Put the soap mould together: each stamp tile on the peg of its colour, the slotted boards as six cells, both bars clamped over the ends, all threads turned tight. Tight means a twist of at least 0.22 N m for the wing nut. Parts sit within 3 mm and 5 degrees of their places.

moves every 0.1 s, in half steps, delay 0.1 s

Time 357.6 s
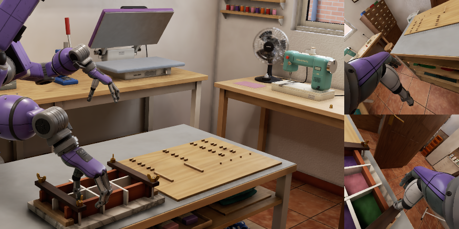C515 R452637539500600500596500472049t516514624i521578626m504577625r487578621e361591574 L428631772500600500400500500096t515512623i521394624m504394625r487393622e353614817

Rt501507500
hold
hold
Rt500506500
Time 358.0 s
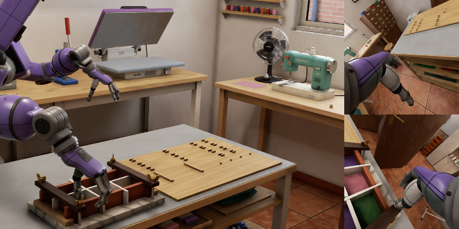C515 R452637539500600500596500472046t516516625i521578626m504577625r487578621e361591574 L428631772500600500400500500096t515512623i521394624m504394625r487393622e353614817

R502500501t499503500i500496500m500497500r500497500
R498500501499500498500t499501499i500491499m500492500r500492500
R491500502495500495500i500487499m500488500r500488500
R487500501495500495500t500502499i500494500m500495500r500494500
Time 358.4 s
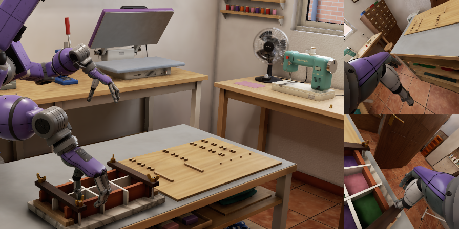C515 R452637540501600499596499472040t515516624i521572625m504572625r487573622e360591574 L428631772500600500400500500096t515512623i521394624m504394625r487393622e353614817

R487500503495500495500t500507500i500499500m500502500r500496500
R487500503495500495500t500513499i500499499m500502499r500498500
R487500503495500495500t500501500i500498500m500497500
R485502502495500495500t500502500i500497500r500496500
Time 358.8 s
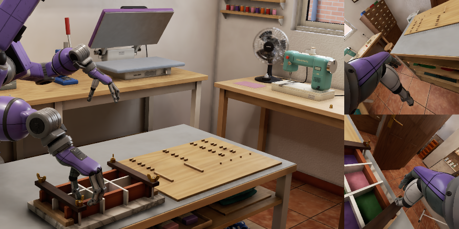C515 R449637540505600495596494472028t515526624i521567625m504570625r487566622e354592572 L428631772500600500400500500096t515512623i521394624m504394625r487393622e353614817

R487502503495500496500t500502501m500496501r500497500
R488500505497500497500t500504500i500497500m500496500
R491500504497500495500t500504500
R493500502t500501500i500501500m500499500
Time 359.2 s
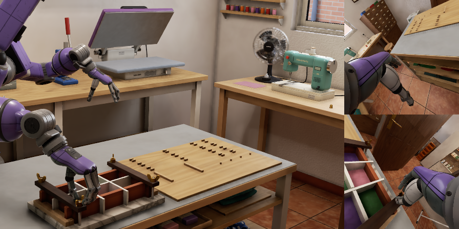C515 R447637541508599492596490472022t515527624i521564625m504564625r487563622e349592571 L428631772500600500400500500096t515512623i521394624m504394625r487393622e353614817

Rt500505499i500499499m500499499
Rt500509498i500496499m500497499
Rt501511497i500494499
hold
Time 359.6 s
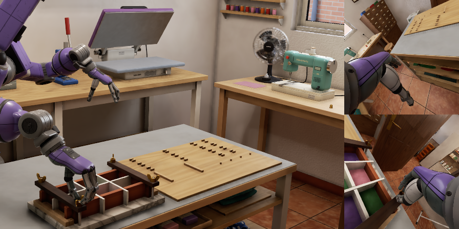C515 R446637541509599492595489472012t515534623i521561624m504561624r488563622e347593570 L428631772500600500400500500096t515512623i521394624m504394625r487393622e353614817

Rt499495502i500504501m500502501
Rt499494503i500502502m500499501r500497500
R500500500500502500500t499497503i500499502m500497501r500495500
R502500499500510500500t500503501i500496500m500495500r500495500
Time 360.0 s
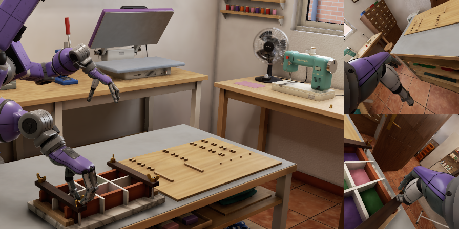C515 R446637541509599492595489472014t515533624i521562626m504561625r487562622e347593570 L428631772500600500400500500096t515512623i521394624m504394625r487393622e353614817

R503500497501524498500t500502500i500498500m500499500r500496500
R505500497503538497500t500505498i500497499m500499499r500495500
R503500497503546497500t501508497i500496498m500498499
R505500497504550495500
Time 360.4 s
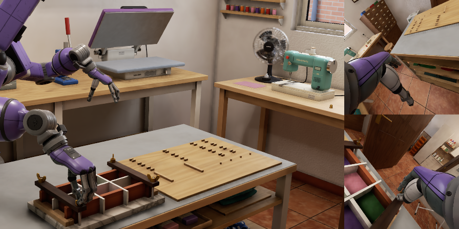C515 R447637540509599492588488454008t515536624i521557625m504559625r487556622e347593571 L428631772500600500400500500096t515512623i521394624m504394625r487393622e353614817

R505500495504550495500
R505498495505548495500t501508497i500498499m501497498r500497499e526490505 Le500498500
R503498497505544497500t501509497
R503498497503542497500t501510497i499498500r501497499
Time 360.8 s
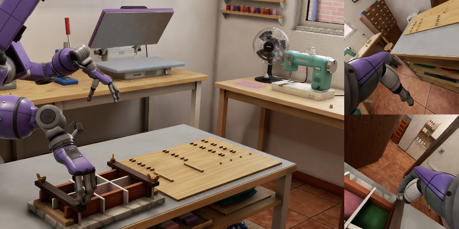C515 R448637540509599492567488426004t515537623i521553623m504558625r487555622e351592571 L428631772500600500400500500096t515512623i521394624m504394625r487393622e353614817

R503500497503542497500t502513495i499497499m500496498r501496498
R504500495503542497500t502515494i499496498r501495498
R502500494503540497500t502514495
R501498496503540497500i500496499m500495499r500496498
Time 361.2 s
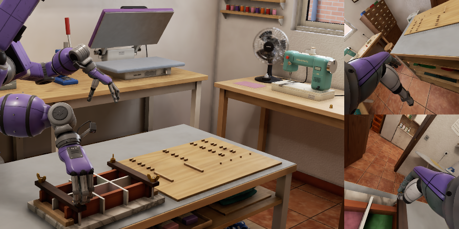C515 R448637539509599491542489410003t515538623i520552623m504558624r488555622e357591573 L428631772500600500400500500096t515512623i521394624m504394625r487393622e353614817

R502498494503540497500t502515495
R502498494503542497500
R499498496503542497500t503515495i500498499m500496499
R499500496503540497500t503514496i501500500m500497499r501496498e541490516
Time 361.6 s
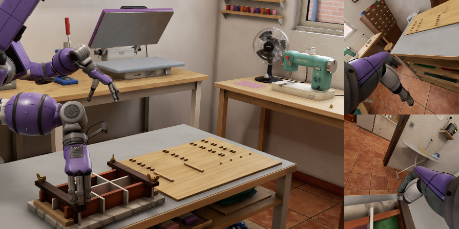C515 R449637538509599491514490401003t514536624i520551623m504558625r487557622e364590575 L428631772500600500400500500096t515512623i521394624m504394625r487393622e353614817

R499500496502530499500t503512496i500501500m500497499
R499500498501522498500t504511497i500502501m500497499
R499500498501516498500t504511496i500501500m500498499r501496498
R499500498502514499500t504510497i500501500
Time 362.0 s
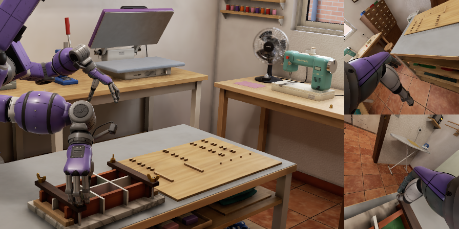C515 R449637537509599491495491401005t513535624i521552623m504558625r487558622e370589578 L428631772500600500400500500096t515512623i521394624m504394625r487393622e353614817

R499500498502514499500t505510497m500499499
R499500498501514498500t505511497r500496498
R499500498500514500500t506513496i500499500
R499500498500514500500t506515496m500498500
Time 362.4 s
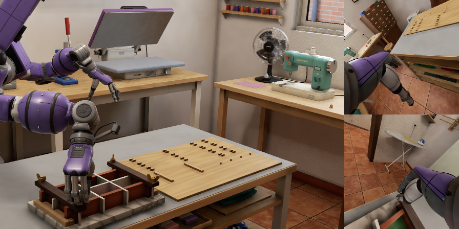C515 R449637537509599491485493401007t513534625i521552623m504559625r488559622e373589580 L428631772500600500400500500096t515512623i521394624m504394625r487393622e353614817

R499500498501516498500t506515495i500498500r500496498
R499500498502516499500
R499500498502516499500t507514496
R499500498501514498500t507513496i500501500r500496498
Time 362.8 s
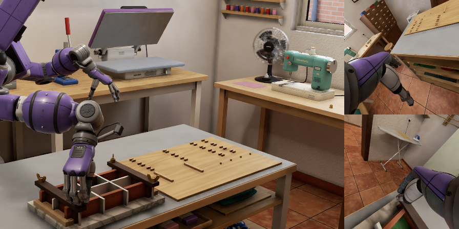C515 R449637536508599492476494403006t513534624i521551623m504559626r488560622e376589582 L428631772500600500400500500096t515512623i521394624m504394625r487393622e353614817

R499500498501514498500
R499500498501516498500t507512496r500497499
R499500498501516498500t508513496m499498499
R499500498502514499500
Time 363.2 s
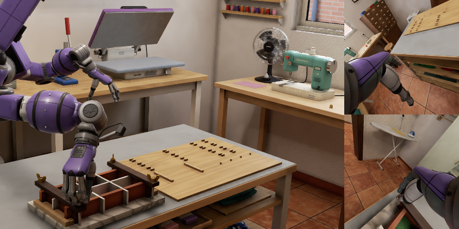C515 R449637536509599491466494406008t513533625i521552623m504559626r488561622e379589584 L428631772500600500400500500096t515512623i521394624m504394625r487393622e353614817

R499500498502514499500t509515496
R499500498501516498500t509516495i500499500
R499500498501516498500r500495498
R499500498501516498500
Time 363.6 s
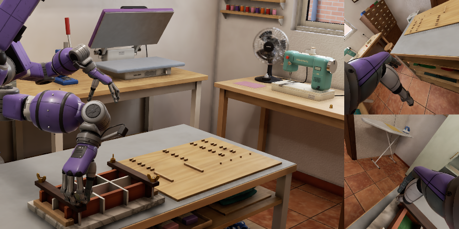C515 R448637536509599491458496409008t513533625i521551623m503559626r488562622e382589586 L428631772500600500400500500096t515512623i521394624m504394625r487393622e353614817

R499500498501516498500
R499500498500516500500r500496498
R499500498502516501500
R499500498502514499500t509515495i500501500
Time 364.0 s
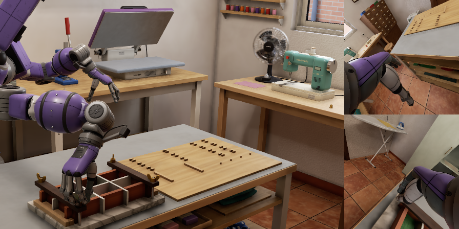C515 R448637536508599491449496414008t513533625i521551623m503560626r488563622e386590589 L428631772500600500400500500096t515512623i521394624m504394625r487393622e353614817

R497500497501512498500t509515496r500496499
R499500498501510498500
R500500500500500500500t510517495i500499500
Ri500499500
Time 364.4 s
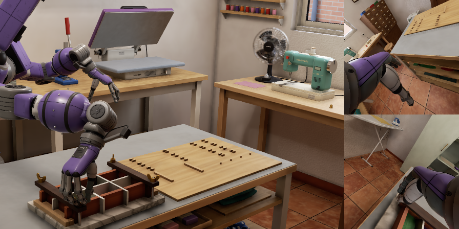C515 R448637535509599492444498417009t512532625i521552623m503560626r488563622e389590592 L428631772500600500400500500096t515512623i521394624m504394625r487393622e353614817

Rr500495498
hold
hold
R500500500500492500500t509514496r500496499
R500500500499484502500t504506499m500499500r500498500
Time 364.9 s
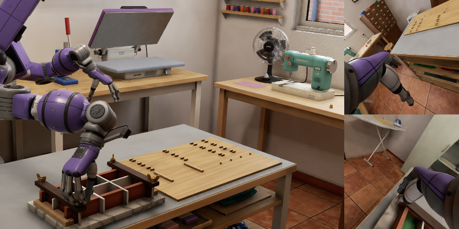C515 R448637536508599492446498416008t512533625i521551623m503560626r488563622e388590591 L428631772500600500400500500096t515512623i521394624m504394625r487393622e353614817

R499500502498476501500t500499500m500501500r500501500
R501498502498474501500t499498500i500501500r500502500
R501490502498476501500t499498500i500503500m500502500r500503500
R501480502499482502500t500497500i500504500m500503500r500503500
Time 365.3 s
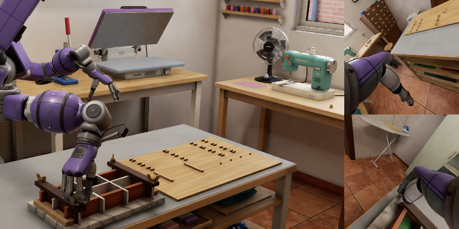C515 R448637536508599491459496409009t513531625i521551623m503561626r488564622e382590586 L428631772500600500400500500096t515512623i521394624m504394625r487393622e353614817

R501474502t501495500i500509501m500505500r500506500
R501474502t502495500i500512502m500506500r500506500
R500486500i500511502r500503500
R500494500r500499500
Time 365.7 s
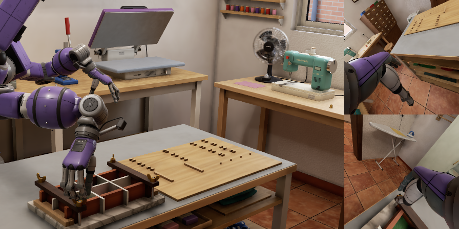C515 R448632536508599492467495406021t513527625i521560624m503566626r488570622e379588584 L428631772500600500400500500096t515512623i521394624m504394625r487393622e353614817

Rt501500500m501500500r500497500
Ri500502500
R500498500t501505499i500498500m501496499r500497500
R498488501500496500500i500499500m500498499r500495500
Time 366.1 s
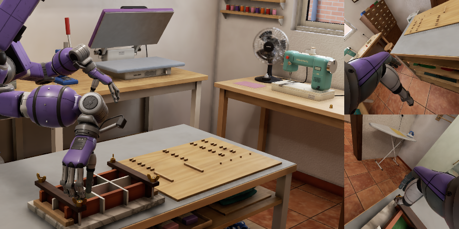C515 R448631536508599492467495406026t514526625i521566625m504568626r488568622e380588584 L428631772500600500400500500096t515512623i521394624m504394625r487393622e353614817

R495476503500490500500t501512497i500495499m500497499
R486480513500470500500t500502500i500498500m500498500
R477490523501450502500t500504499i500497499
R470498527501440502500t500496502i500500501
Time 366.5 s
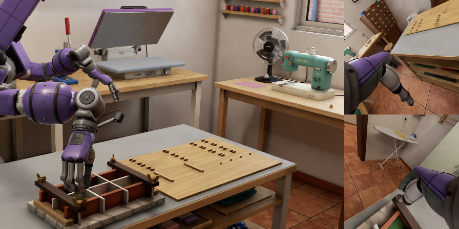C515 R447628537509599492476495403014t515535623i521563625m504564625r488563622e375587581 L428631772500600500400500500096t515512623i521394624m504394625r487393622e353614817

R467500530501434502500t500502500i500499500m500499500
R467502530501432502500t501508498i500495499m500497499
R467500530503434503500t500498500i501500500m500499500
R469500531503434503500i500502501
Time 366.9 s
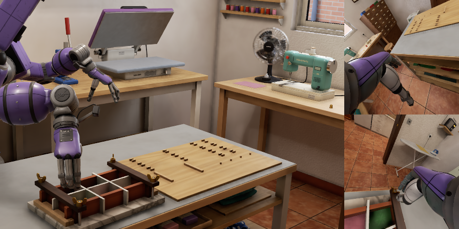C515 R441628543509599496521495402012t515535623i521561625m504562625r488563622e355590572 L428631772500600500400500500096t515512623i521394624m504394625r487393622e353614817

R469500531501434502500i500503501m500501501
R469502529499434502500
R469502529501432502500
R469500531501432504500e446516499 Le500500500
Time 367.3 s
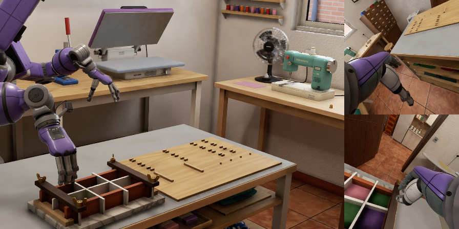C515 R434628550508600501563496422017t515531624i521563625m504563625r488563622e340592570 L428631772500600500400500500096t515512623i521394624m504394625r487393622e353614817

R469500531499434504500
R470500531499434502500
R469502529499434502500
R469500529499434502500
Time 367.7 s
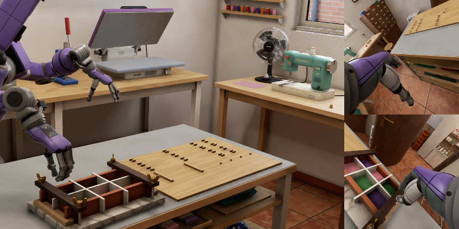C515 R428628556504600502592497460017t515531624i521563625m504563626r488563622e330595570 L428631772500600500400500500096t515512623i521394624m504394625r487393622e353614817

R469500529499434502500
R469500531499434502500
R469500531499434502500e495510503
R470500531499434502500
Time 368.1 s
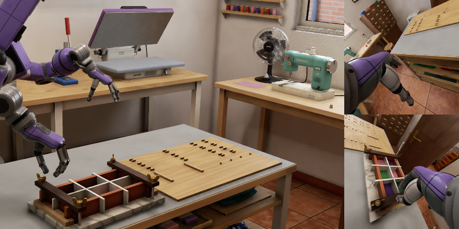C515 R421628562502600502600498506017t515531624i521563625m504563626r488563622e325596570 L428631772500600500400500500096t515512623i521394624m504394625r487393622e353614817

R471500529499434502500
R469502531498434501500
R469500531498436501500
R471502529498436501500
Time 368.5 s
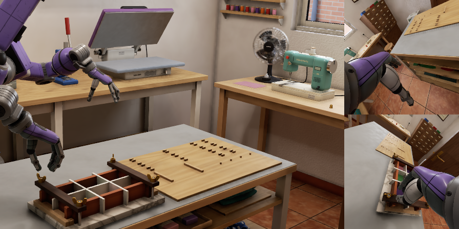C515 R415628569501600501586499551017t515531624i521563625m504563626r488563622e326597570 L428631772500600500400500500096t515512623i521394624m504394625r487393622e353614817

R474506526498444501500
R482518518499462502500
R492524508499482502500
R498518501
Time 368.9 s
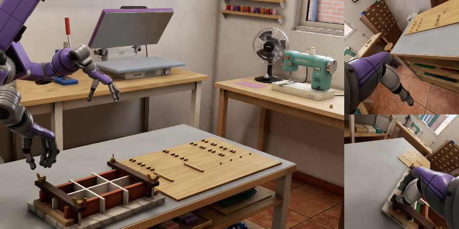C515 R409629574501600500561500579017t515531624i521563625m504563626r488563622e328596570 L428631772500600500400500500096t515512623i521394624m504394625r487393622e353614817

hold
hold
hold
R502512501500502500500
R502524501
